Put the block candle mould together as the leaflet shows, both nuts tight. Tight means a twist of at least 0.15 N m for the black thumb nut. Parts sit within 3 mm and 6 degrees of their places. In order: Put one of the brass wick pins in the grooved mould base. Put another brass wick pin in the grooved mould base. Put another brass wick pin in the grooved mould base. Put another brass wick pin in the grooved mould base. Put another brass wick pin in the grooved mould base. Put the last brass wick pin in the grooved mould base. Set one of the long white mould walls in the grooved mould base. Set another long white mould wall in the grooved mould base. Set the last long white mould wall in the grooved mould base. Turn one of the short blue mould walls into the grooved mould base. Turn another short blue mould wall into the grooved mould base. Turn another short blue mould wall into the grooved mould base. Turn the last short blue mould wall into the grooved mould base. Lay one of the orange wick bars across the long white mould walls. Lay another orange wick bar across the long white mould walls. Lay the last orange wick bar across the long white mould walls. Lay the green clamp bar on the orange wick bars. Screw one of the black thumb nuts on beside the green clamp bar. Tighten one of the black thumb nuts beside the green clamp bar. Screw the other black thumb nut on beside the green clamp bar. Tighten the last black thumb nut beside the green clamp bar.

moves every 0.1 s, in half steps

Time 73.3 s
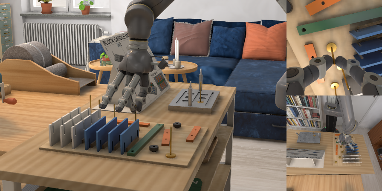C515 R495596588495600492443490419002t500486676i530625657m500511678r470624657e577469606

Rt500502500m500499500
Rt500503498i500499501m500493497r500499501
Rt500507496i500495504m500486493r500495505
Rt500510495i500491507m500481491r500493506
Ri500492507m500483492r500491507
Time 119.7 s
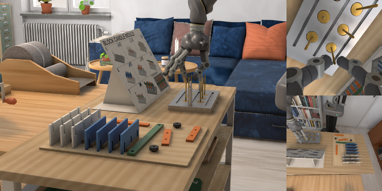C515 R549594692490599497404489476008t500483675i530599674m500515678r470601674e605466631

R500466500i500516490r500516490
R494452490499502502500i500515490r500514490
R485450473499504502500i500513491r500511491
R473464450500506500500i500510492r500508493
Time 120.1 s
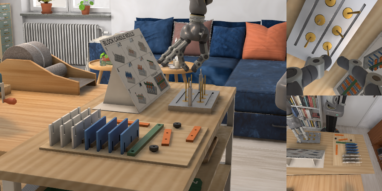C515 R547584688488599497403488478009t500483676i530622660m500515678r470621660e607463626

R459482423498508499500
R450496409498510499500i500503497
R447502407500510500500i500505496
R446502409500510500500t500499500
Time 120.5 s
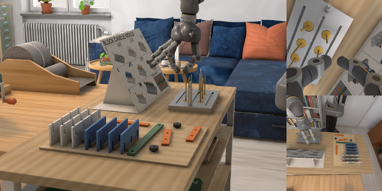C515 R536583668489599497402488485009t500483676i530623658m500515678r470624657e605459616

R446500409499510502500i500503497
R446502409499510502500
R445500411501510503500
R442502412501510503500
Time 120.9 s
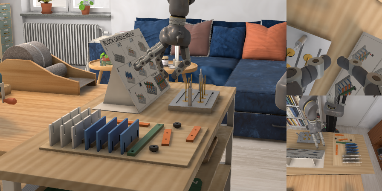C515 R524583648487599499401487494010t500482676i530625657m500515678r470624657e602457608

R441502413500510500500
R441502413500510500500
R440502412499510502500
R439500414499510502500
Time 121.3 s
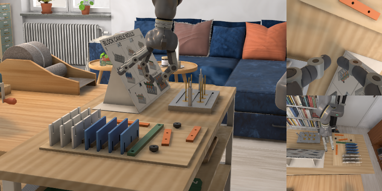C515 R510584629487599500401487502010t500482676i530625657m500515678r470624657e596458602

R438500416499510502500
R437502418499510502500
R435502417501510503500
R435502417501510503500
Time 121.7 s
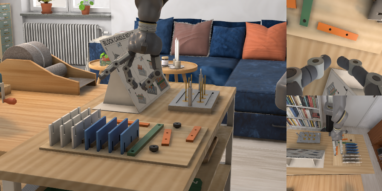C515 R496584610486599501401486510010t500482676i530625657m500515678r470624657e588460596

R434502418501510503500
R433500420499510502500
R433500420499510502500
R430502421501510503500
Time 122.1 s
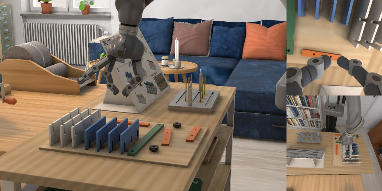C515 R481585592486599502403486518010t500482676i530625657m500515678r470624657e578466589

R429502423501510503500
R429502423499510502500
R428502424501510503500
R432506426501510503500
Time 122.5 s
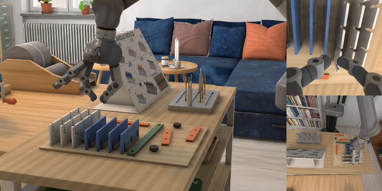C515 R465585575485599504405485526010t500482676i530625657m500515678r470624657e566475580

R436514431501510503500
R452524452
R474534476499502502500
R491532492499502502500
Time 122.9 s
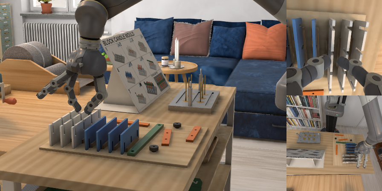C515 R456591566485599505406485530010t500482676i530625657m500515678r470624657e557485574

R498518499
R500506500
hold
hold
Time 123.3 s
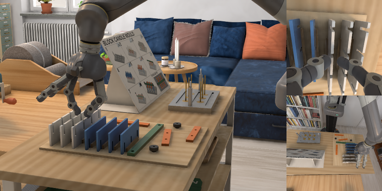C515 R456593566485599505406484530010t500482676i530625657m500515678r470624657e557486574

R502512501
R502524501
R500530500
R500528500
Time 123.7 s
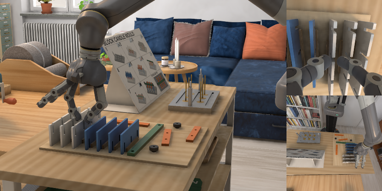C515 R456598566485599505406484530010t500482676i530625657m500515678r470624657e556488574

R500520500
R502510501
R502504501
hold
R500500500
hold
Rt500504500m500496500
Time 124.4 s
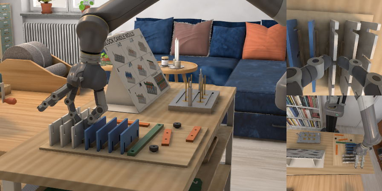C515 R456600566485599505406484530010t500482676i530625657m500515678r470624657e555489574

Rt500505500m500495500
hold
Rt500505500m500495500
Rt500504498i500499501m500493497
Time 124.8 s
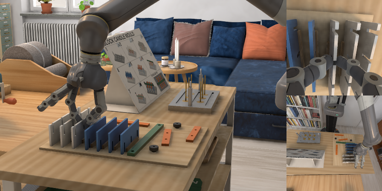C515 R456600566485599505406484530002t500486676i530625657m500512679r470624657e555489574

Rt500512494i500494505m500480490r500495505
Rt500519490i500493506m500469482r500493506
Rt500522488i500492506m500467480r500493506
R500496500t500521489i500492506m500467481r500492506
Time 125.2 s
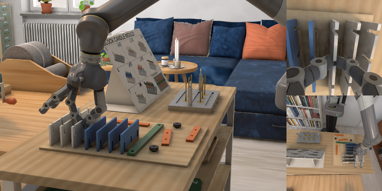C515 R456600566485599505406484530000t500488675i530618662m500509677r470618662e555489574

R500480500i500492506r500492506
R502458501i500492505r500492506
R512430511i500492505r500492505
R524416523i500492505r500492505
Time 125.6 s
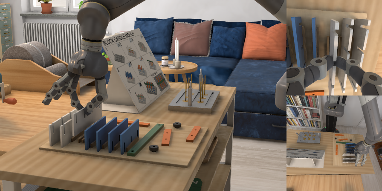C515 R458589567484599505406484530000t500488675i530608669m500509677r470608670e558484574

R545426542501498498500i500492505
R564448562i500492505r500494504
R574470572i500492504r500495503
R579486575
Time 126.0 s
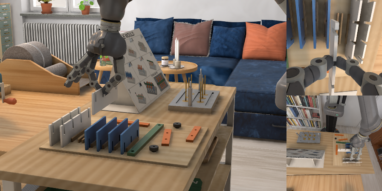C515 R472579581484599505406484529000t500488675i530598675m500509677r470601674e571471580

R579498575r500499500
R578504577i500497501
R576504580r500499500
R572504583502500497500r500497501
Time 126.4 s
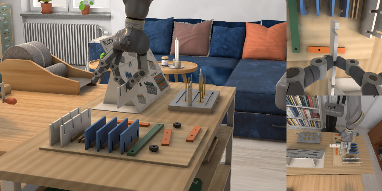C515 R489580598485599505406484529000t500488675i530595676m500509677r470600674e583462587

R570504584
R569506585r500496501
R568506587
R565504588499498497500
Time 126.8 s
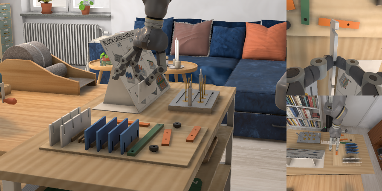C515 R504581618486599505405485529000t500488675i530594676m500509677r470595676e592457592

R561504590
R560506592501500498500
R557504593
R557504593501500498500
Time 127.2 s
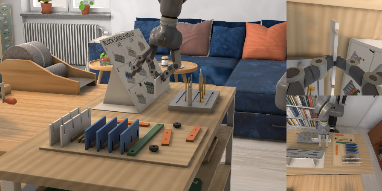C515 R517582638486599505405485528000t500488675i530594676m500509677r470595676e598456598

R556506595
R555506594501500498500
R554506595
R549508595
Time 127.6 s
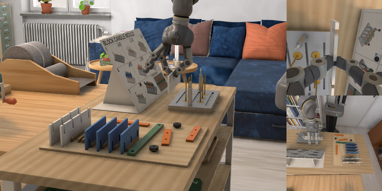C515 R530584659487599505405486528000t500488675i530594676m500509677r470595676e601456605

R546522589
R540538576503500499500
R524548546
R508544518
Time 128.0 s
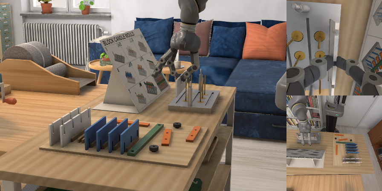C515 R537591673487599506405486528000t500488675i530594676m500509677r470595676e599460614

R501528503
R500512500
hold
hold
hold
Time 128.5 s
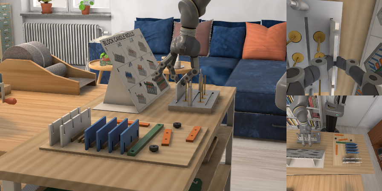C515 R537595673487599506405486528000t500488675i530594676m500509677r470595676e598461616

R501504498499498502500
R501508498
R502510501
R500512500
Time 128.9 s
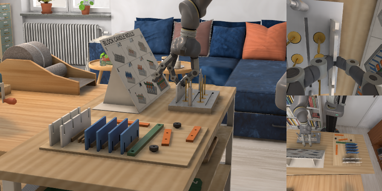C515 R537596673486599506405485527000t500488675i530594676m500509677r470595676e598462617

R500512500
R500510500
hold
hold
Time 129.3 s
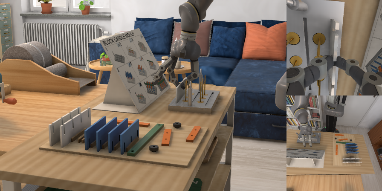C515 R537599673486599506405485527000t500488675i530594676m500510677r470595676e597462618

Rt500516493m500475487
Rt500505498m500491497
Rt500499500m500501500
Rt500498500m500502500
Rt500498500m500502500
hold
Rt500499500i500502499m500501500r500502499
hold
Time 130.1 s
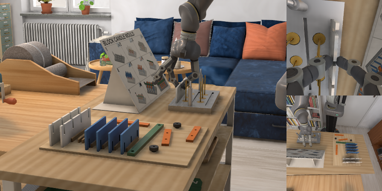C515 R537599673486599506405485527005t500485675i530595676m500513678r470596675e597462618

R500496500
R500478500i500512494m500501500r500511494
R499456497t500499500i500520489m500502500r500519489
R493434484t500498500i500520488
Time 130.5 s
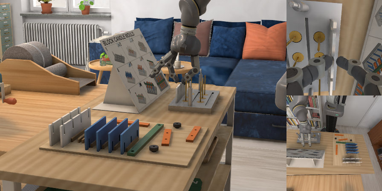C515 R537592672486599506405485527007t500484675i530610669m500514678r470609668e599461616

R481424468498500499500i500516489r500513492
R466440443i500510492r500509493
R453462425i500507494r500508494
R447482415i500504496r500507495
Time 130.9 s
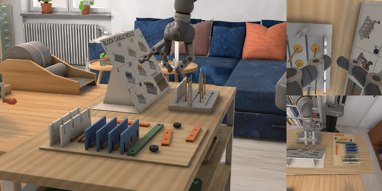C515 R528580659486599506405485527009t500483675i530622659m500515678r470621660e602456606

R446492414499502502500
R444498413r500502498
R444500413i500501499
R441500413
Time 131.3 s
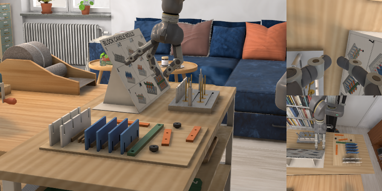C515 R517580642486599505405485528009t500483675i530624657m500515678r470624657e599455600

R439498417
R438498419
R437498420
R435498421
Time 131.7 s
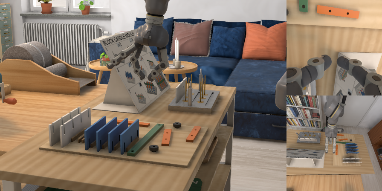C515 R502579621486599505405485528009t500483675i530624657m500515678r470624657e593457595

R435500421499502502500
R432498422
R432498422
R430498425
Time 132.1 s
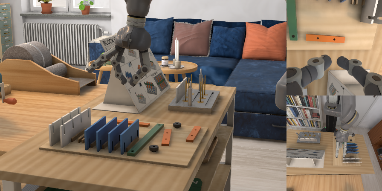C515 R487579604486599505406485529009t500483675i530624657m500515678r470624657e584462590

R427498426
R426498428499500502500
R425500429
R424498431
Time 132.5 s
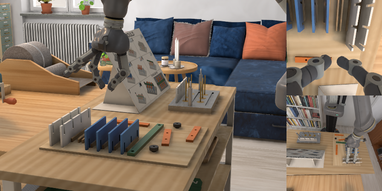C515 R470579588486599505406485529009t500483675i530624657m500515678r470624657e572470585

R423500433499502502500
R423506433
R424514436
R435534444
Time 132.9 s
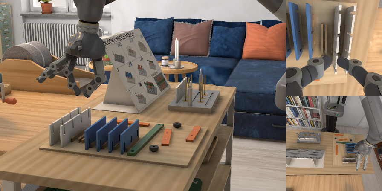C515 R453581573486599505406485530009t500483675i530624657m500515678r470624657e559483578

R449554457
R470556476
R489546491
R497526501
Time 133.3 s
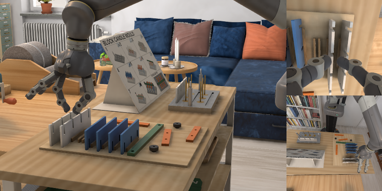C515 R447592568486599505406485530009t500483675i530624657m500515678r470624657e551494574

R501512503
hold
hold
hold
R500500500
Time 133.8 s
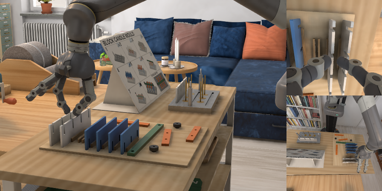C515 R447593568485599505406484530009t500483675i530624657m500515678r470624657e551494575

R500502500
R500512500
R500524500
R502530501
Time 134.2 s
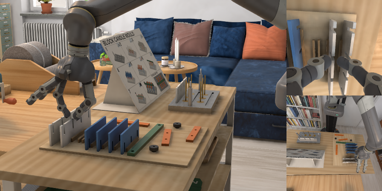C515 R447596568485599505406485530009t500483675i530624657m500515678r470624657e550495575

R500526500
R500518500
R500512500
R502506501
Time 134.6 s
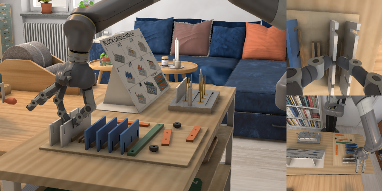C515 R447600568485599505406484530009t500483675i530624657m500515678r470624657e550497575

hold
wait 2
Rt500503500m500496500
hold
Rt500504500m500496500
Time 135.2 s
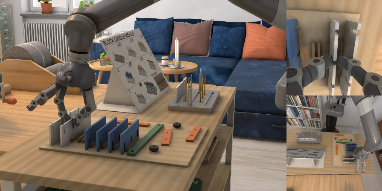C515 R447600568485599505406484530005t500484675i530624657m500513678r470624657e550497575

Rt500504500m500495500
Rt500499500m500499499
R500500500t500507497i500497503m500486494r500497503
Rt500515492i500494505m500474486r500494505
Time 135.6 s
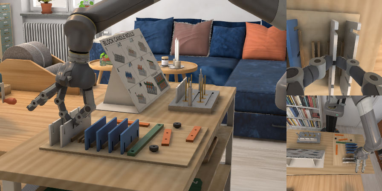C515 R447600568485599505406484530002t500485675i530624657m500511678r470624657e550497575

Rt500522489i500493506m500467481r500493506
R500496500i500492506m500469482r500492506
R500480500i500492506r500492506
R500460500i500492506r500492506
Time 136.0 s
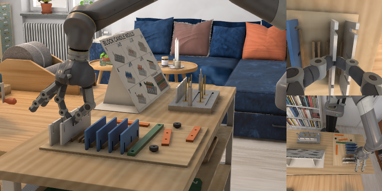C515 R447598568485599505406484530000t500487675i530614665m500509677r470614665e550496575

R502432504i500492505r500492505
R507410511i500492505r500492505
R517402523i500492505r500492505
R524404535i500492505r500492505
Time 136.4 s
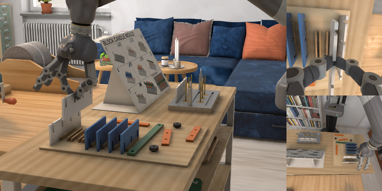C515 R449581571485599505406484530000t500487675i530606671m500509677r470606671e555488576

R534416549i500492504r500492504
R542430563i500493503r500493504
R549446576501500498500
R553458581i500496502r500496502
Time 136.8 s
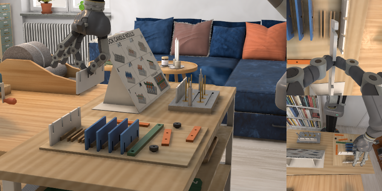C515 R459564587485599505406484530000t500487675i530597675m500509677r470597676e565476582

R556472583
R559482587
R560488588501500498500
R561490586
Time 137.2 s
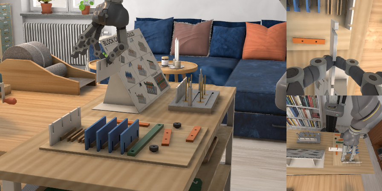C515 R473560606485599505406484530000t500487675i530594676m500509677r470595676e576466589

R563490582501498498500
R567490580
R570490579
R574490577
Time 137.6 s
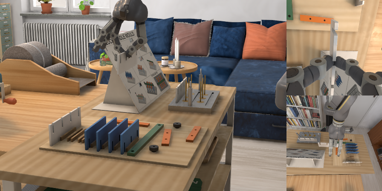C515 R486558622485599505406484529000t500487675i530594677m500509677r470595676e587460594

R576490573501500498500
R577490572
R579490568
R581490567500500496500
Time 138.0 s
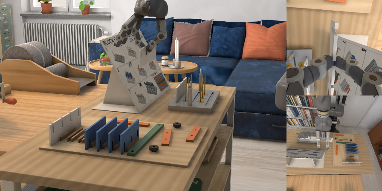C515 R503556638485599505405484529000t500487675i530594677m500509677r470595676e599455596

R585490565
R585492560501500498500
R587496557
R587502557
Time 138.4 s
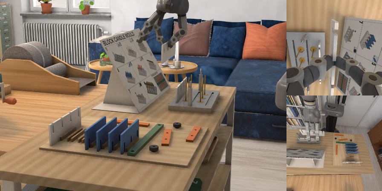C515 R525555653486599506405485528000t500487675i530594677m500509677r470595676e609452596

R586514556
R582530554501498498500
R575550550
R564568541
